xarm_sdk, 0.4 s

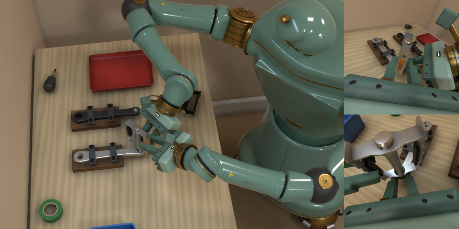R 612 -257 845, 69 -14 -71, -18 -98 2, 18. L 628 -222 906, 2 -93 -38, -100 -3 1, 23. Camera 1229 376 2216, -44 -37 -81, -62 79 -2
right.set_servo_cartesian([612.5, -256.6, 845.5, 178.5, -44.8, -9.1])
right.set_gripper_position(142)
left.set_servo_cartesian([627.7, -221.6, 906.5, 178.9, -67.7, -87.5])
left.set_gripper_position(179)

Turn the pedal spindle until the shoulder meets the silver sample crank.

right.set_servo_cartesian([619.8, -251.6, 845.6, 179.2, -45.9, -40.9])
right.set_gripper_position(66)
left.set_servo_cartesian([646.0, -234.7, 903.1, 178.4, -67.8, -97.9])
left.set_gripper_position(162)
